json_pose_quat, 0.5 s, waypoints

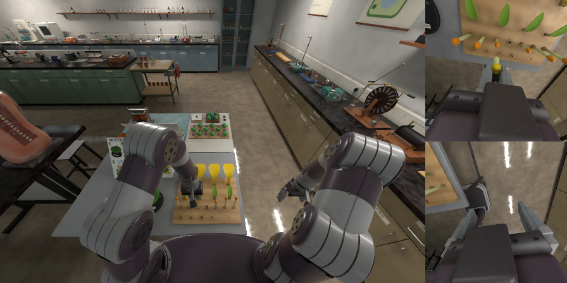R 315 -376 229, 0 0 -100, 0 -100 0, 94. L 334 88 205, 0 -2 -100, 0 -100 2, 21. Base. Camera 24 -2 900, 71 0 -70, 0 -100 0
{"right": {"position": [0.315, -0.376, 0.229], "rotation": [0.001, -1.000, 0.000, 0.001], "gripper": 0.094}, "left": {"position": [0.334, 0.088, 0.205], "rotation": [0.008, 1.000, 0.000, 0.002], "gripper": 0.021}, "base": [0.000, 0.000, 0.000]}

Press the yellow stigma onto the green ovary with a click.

{"right": {"position": [0.315, -0.375, 0.229], "rotation": [0.000, -1.000, 0.000, 0.001]}, "left": {"position": [0.370, 0.262, 0.255], "rotation": [0.000, 1.000, 0.001, 0.001], "gripper": 0.011}}
